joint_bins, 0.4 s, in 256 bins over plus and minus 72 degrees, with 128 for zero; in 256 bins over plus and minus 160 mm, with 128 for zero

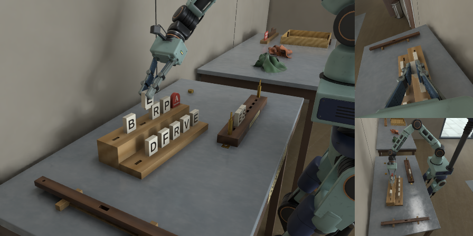R joints 23 47 29 101 43 40 60, 560 199 978, 9 73 -68, 99 -11 1, 15. Torso joints 412. Base. Camera 84 958 1292, 40 -82 -41, -89 -45 1

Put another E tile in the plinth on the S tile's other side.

147 119 127 144 127 137 113 0 128 128 128 128
